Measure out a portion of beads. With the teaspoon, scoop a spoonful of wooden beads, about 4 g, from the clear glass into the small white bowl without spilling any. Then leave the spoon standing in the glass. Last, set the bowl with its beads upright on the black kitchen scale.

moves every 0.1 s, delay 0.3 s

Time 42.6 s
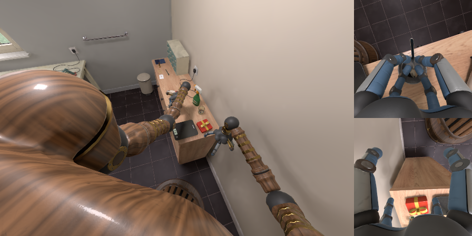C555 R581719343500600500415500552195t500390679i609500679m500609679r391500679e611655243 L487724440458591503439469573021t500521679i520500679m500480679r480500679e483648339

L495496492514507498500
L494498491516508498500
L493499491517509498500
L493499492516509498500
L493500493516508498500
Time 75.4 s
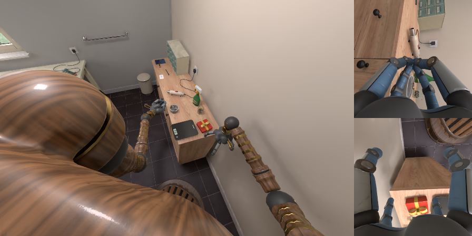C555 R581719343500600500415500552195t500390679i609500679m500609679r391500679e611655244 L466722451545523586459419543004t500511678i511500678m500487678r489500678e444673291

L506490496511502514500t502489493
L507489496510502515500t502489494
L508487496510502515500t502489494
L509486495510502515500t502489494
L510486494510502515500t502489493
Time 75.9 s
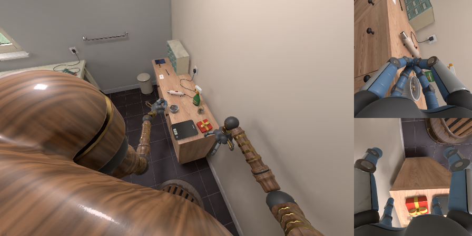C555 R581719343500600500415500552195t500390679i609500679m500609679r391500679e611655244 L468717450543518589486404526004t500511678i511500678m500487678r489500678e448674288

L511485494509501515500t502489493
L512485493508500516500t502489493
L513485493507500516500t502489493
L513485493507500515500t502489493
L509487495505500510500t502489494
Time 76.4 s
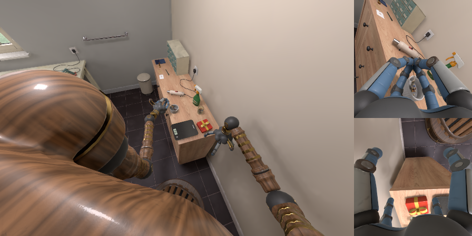C555 R581719343500600500415500552195t500390679i609500679m500609679r391500679e611655244 L474710448540515590517402509004t500511678i511500678m500487678r489500678e454675283

L506489497503500505500t502489494
L505486498502500505500t502489494
L508481497503500506500t502489493
L516478495503500506500t502489493e510500494
L524477494503500506500t502489493e512500494
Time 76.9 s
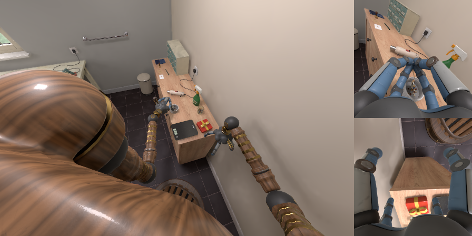C555 R581719343500600500415500552195t500390679i609500679m500609679r391500679e611655244 L479703446537515592535406501004t500511678i511500678m500488678r489500678e458675278

L532478494503500505500t502489493e510499494
L540481493502500503500t502489494
L544484493501500502500t502489494
L546486493501500502500t502489494
L547489493t502489493
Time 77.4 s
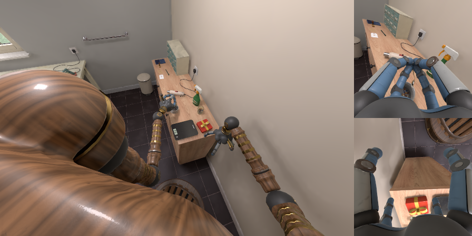C555 R581719343500600500415500552195t500390679i609500679m500609679r391500679e611655244 L493692444536515592544410497004t500511678i511500678m500487678r489500678e464675274

L548492493501500501500t502489493e514499501
L547495492502500502500t502489493e523497500
L545495492502500502500t502489493
L547497492501500502500t502489494e541491497
L547500493501500502500t502489494e550487497
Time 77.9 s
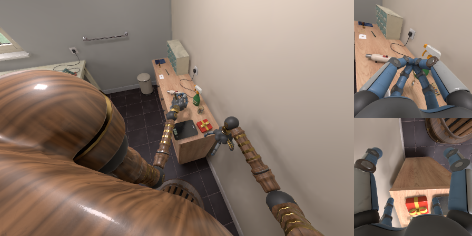C555 R581719343500600500415500552195t500390679i609500679m500609679r391500679e611655244 L520687440535515593548412496004t500511678i511500678m500487678r489500678e472674273

L542501494t502489494e546486498
L535502494501500501500t502489493e536487499
L525502495t502489493
L516501496t502489493
L507501497t502489493
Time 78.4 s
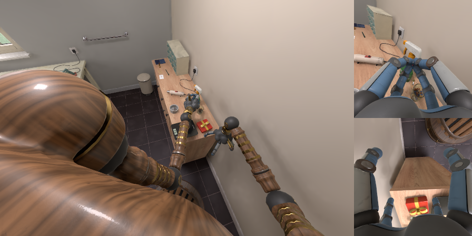C555 R581719343500600500415500552195t500390679i609500679m500609679r391500679e610655244 L544688438534514593550414494004t500511678i511500678m500488678r489500678e495667271

L501500499500501501500t502489493
Lt502489494
Lt502489494
Lt502489494
L497495496t502489493
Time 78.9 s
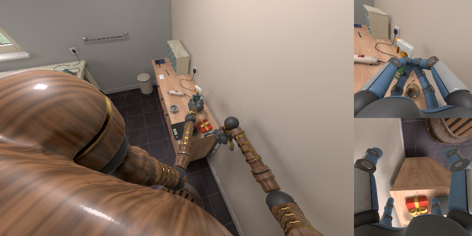C555 R581719343500600500415500552195t500390679i609500679m500609679r391500679e611655244 L549688437535514593552415494004t500511678i511500678m500488678r489500678e498666271

L495490493t502489493
L493484488t502489493e516493486
L490478484t502489493e520490481
L489475482t502489493e516491480
L489476483t502489494e512492482
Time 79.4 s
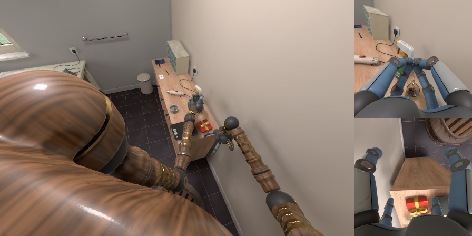C555 R581719343500600500415500552195t500390679i609500679m500609679r391500679e611655243 L547684434535514593551414494004t500511678i511500678m500487678r489500678e500665267

L491481487t502489494e510494487
L493487491t502489494e507496492
L496494495t502489493e503498497
Lt502489493e501499501
L499499500t502489493
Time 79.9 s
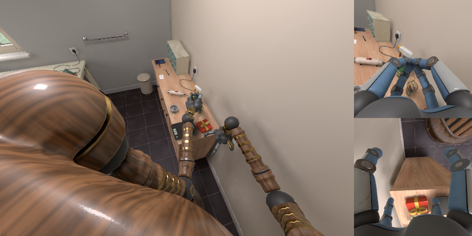C555 R581719344500600500415500552195t500390679i609500679m500609679r391500679e611655244 L542674427535514592552415494004t500511678i511500678m500488678r489500678e506661258

Lt502489493
L499499499t502489493
Lt502489493
L499500497501499499500t502489494
L499502494503498499500t502489494
L498505490505498499500t502489494
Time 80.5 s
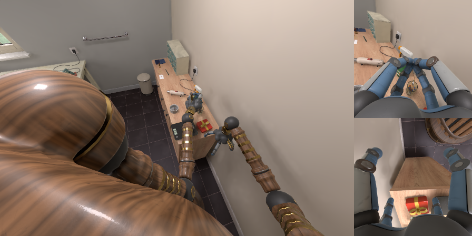C555 R581719343500600500415500552195t500390679i609500679m500609679r391500679e611655244 L542673426535514593552415494004t500511678i511500678m500488678r489500678e506661257

L496508487507497498500t502489493
L496509485509496497500t502489493
L497510487509496497500t502489493
L498513492507497498500t502489493
L501514500504498499500t502489493
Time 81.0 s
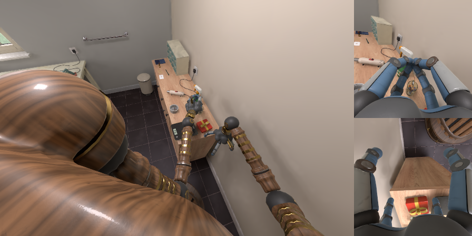C555 R581719343500600500415500552195t500390679i609500679m500609679r391500679e611655244 L541676422531505595550414488004t500511678i511500678m500488678r489500678e491667253

L504512510499501500500t502489494
L505510517495502501500t502489494
L505509519494502502500t502489494
L506508518493503502500t502489493
L505506518493503502500t502489493e532490514
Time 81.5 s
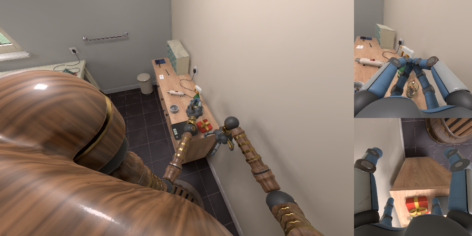C555 R581719344500600500415500552195t500390679i609500679m500609679r391500679e611655244 L542683422529498596548414484004t500511678i511500678m500488678r489500678e484670260

L505505518494503502500t502489493e535488516
L505505517494503501500t502489493e532488517
L504503516495503501500t502489493e521492518
L503502510496502501500t502489493e510497514
L500500503t502489494e503499507
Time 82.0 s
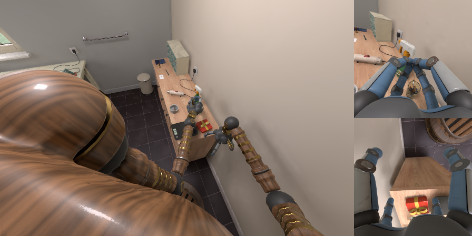C555 R581719343500600500415500552195t500390679i609500679m500609679r391500679e611655244 L546688433533511594551414492004t500511678i511500678m500488678r489500678e499666267

Lt502489494e502499503
L499498499t502489494
Lt502489493
L499499498501499499500t502489493
L498499496502498498500t502489493i483502490
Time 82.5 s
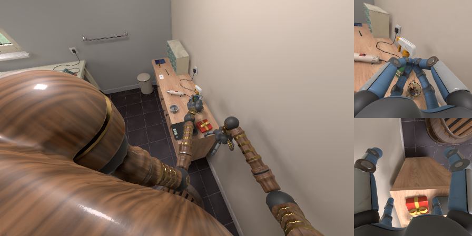C555 R581719343500600500415500552195t500390679i609500679m500609679r391500679e611655244 L547689437535515593551414495004t500511678i511500678m500488678r489500678e501665270

L498502494502497498500t502489493
L498506494502496499500t502489493
L498512495503496499500t502489494
L499517495503496499500t502489494
L498519495503495499500t502489494
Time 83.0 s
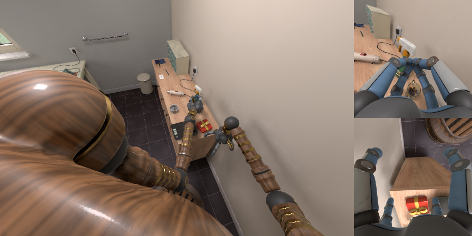C555 R581719343500600500415500552195t500390679i609500679m500609679r391500679e611655244 L547690435532512594550413495004t500511678i511500678m500487678r489500678e498666268

L499518494503495499500t502489493
L499516494502495499500t502489493
L499513495502497499500t502489493
L499511496502498499500t502489494
L497510496502498499500t502489494
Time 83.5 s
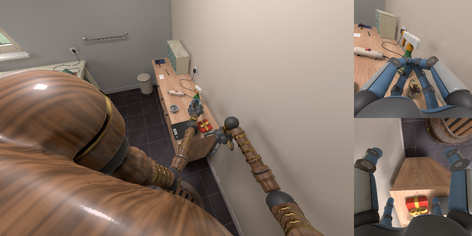C555 R581719343500600500415500552195t500390679i609500679m500609679r391500679e611655244 L546700433523507597549413494004t500511678i511500678m500487678r489500678e489670271

L497508497501498498500t502489494i483503490e500500505
L497508498499499497500t502489493r517498490e512496501
L498507499498500495500t502489493e517495499
L496507500497500492500t502489493e512497500
L494505500496499490500t502489493e508498501
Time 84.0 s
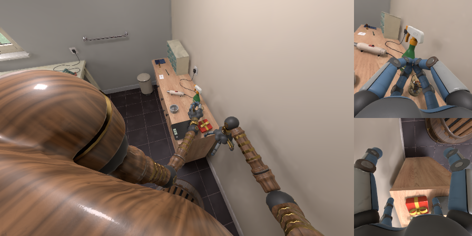C555 R581719343500600500415500552195t500390679i609500679m500609679r391500679e611655244 L545706431519503598546411494004t500511678i511500678m500488678r489500678e487670274

L494503501496499489500t502489493e508497500
L496503501496500490500t502490493e508497501
L495503500497499492500t502489493
L496501499498499495500t502489493
L498500499t502489494
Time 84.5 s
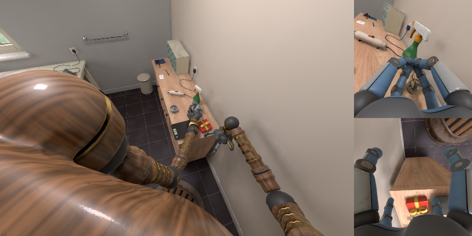C555 R581719343500600500415500552195t500390679i609500679m500609679r391500679e611655244 L543709432519506598530405500004t500511678i511500678m500487678r489500678e491669273

Lt502489494
Lt502489494r517498489
Lt502489493
Lt502489493
Lt502489493
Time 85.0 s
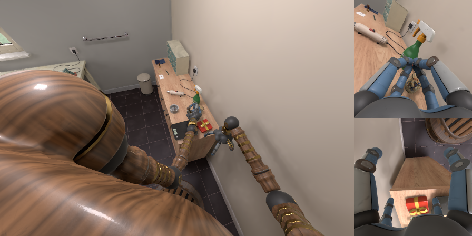C555 R581719343500600500415500552195t500390679i609500679m500609679r391500679e611655244 L542710432519507598524403503004t500511678i511500678m500488678r489500678e492669273

Lt502490494
Lt502490494
Lt502490494
Lt502489494
Lt502489494
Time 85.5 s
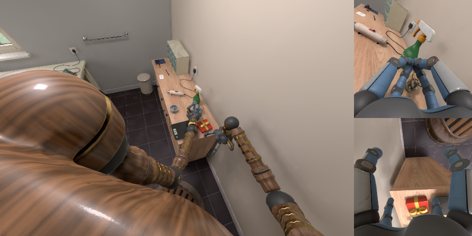C555 R581719343500600500415500552195t500390679i609500679m500609679r391500679e611655244 L542710432519507598524403503004t500511678i511500678m500488678r489500678e492669273

Lt502489494
Lt502489493
Lt502489493
Lt502489493
Lt502490494
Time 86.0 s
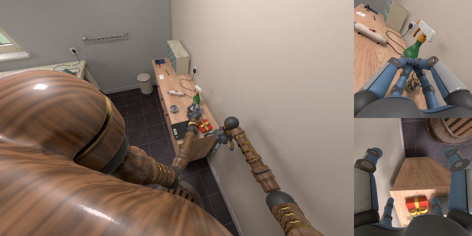C555 R581719343500600500415500552195t500390679i609500679m500609679r391500679e611655244 L542710432519507598524403503004t500511678i511500678m500488678r489500678e492669273

Lt502490494
Lt502490494
Lt502490494
Lt502489494
Lt502489494
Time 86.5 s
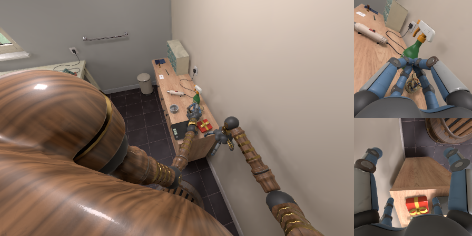C555 R581719343500600500415500552195t500390679i609500679m500609679r391500679e611655244 L542710432519507598524403503004t500511678i511500678m500488678r489500678e492669273

Lt502489494
Lt502489493
Lt502489493
Lt502489493
Lt502490494
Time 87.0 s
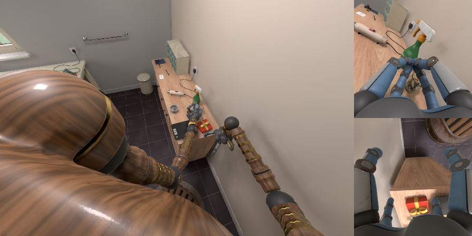C555 R581719343500600500415500552195t500390679i609500679m500609679r391500679e611655244 L542710432519507598524403503004t500511678i511500678m500488678r489500678e492669273

Lt502490494m498515491r517497490
Lt502490494
Lt502490494
Lt502490493
Lt502490493
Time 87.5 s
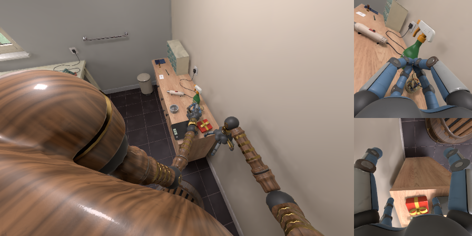C555 R581719343500600500415500552195t500390679i609500679m500609679r391500679e611655244 L542710432519507598524403503004t500511678i511500678m500488678r489500678e492669273

Lt502489493r517497489
Lt502489494
Lt502489494
Lt502489494
Lt502490494
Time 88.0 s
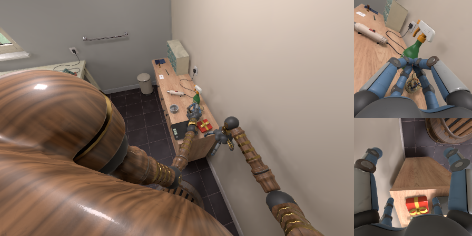C555 R581719343500600500415500552195t500390679i609500679m500609679r391500679e611655244 L542710432519507598524403503004t500511678i511500678m500488678r489500678e492669273

Lt502490494
Lt502490494
Lt502489494
Lt502489494
Lt502490494
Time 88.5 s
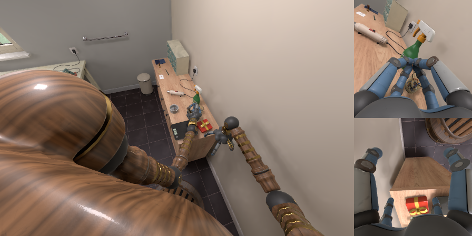C555 R581719343500600500415500552195t500390679i609500679m500609679r391500679e611655244 L542710432519507598524403503004t500511678i511500678m500488678r489500678e492669273

Lt502490493
Lt502490493
Lt502490494
Lt502490494
Lt502490494
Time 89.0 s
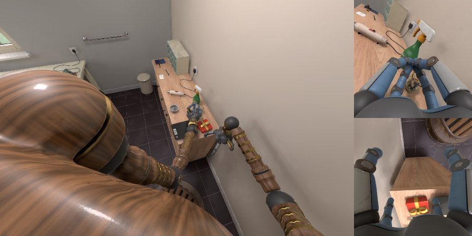C555 R581719343500600500415500552195t500390679i609500679m500609679r391500679e611655244 L542710432519507598524403503004t500511678i511500678m500488678r489500678e492669273

Lt502489494
Lt502489494
Lt502489494
Lt502490494
Lt502490494
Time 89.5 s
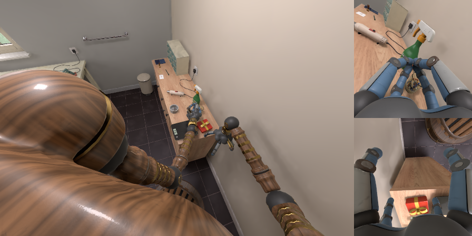C555 R581719343500600500415500552195t500390679i609500679m500609679r391500679e611655244 L542710432519507598524403503004t500511678i511500678m500488678r489500678e492669273

Lt502490494
Lt502490494
Lt502490494
Lt502490494
Lt502490494
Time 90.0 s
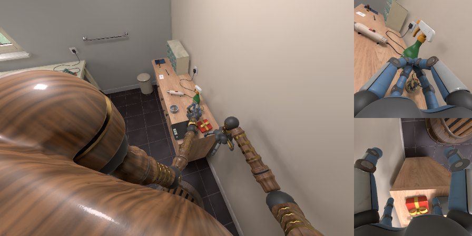C555 R581719343500600500415500552195t500390679i609500679m500609679r391500679e611655244 L542710432519507598524403503004t500511678i511500678m500488678r489500678e492669273

Lt502490494
Lt502490494
Lt502490494
Lt502490494
Lt502490494
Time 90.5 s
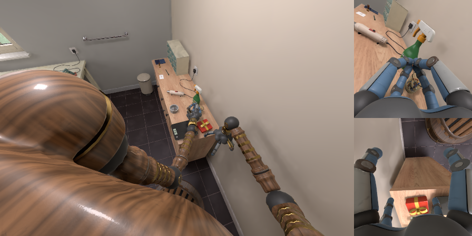C555 R581719343500600500415500552195t500390679i609500679m500609679r391500679e611655244 L542710432519507598524403503004t500511678i511500678m500488678r489500678e492669273

Lt502490494
Lt502490494
Lt502490494
Lt502490494m497515491
Lt502490494
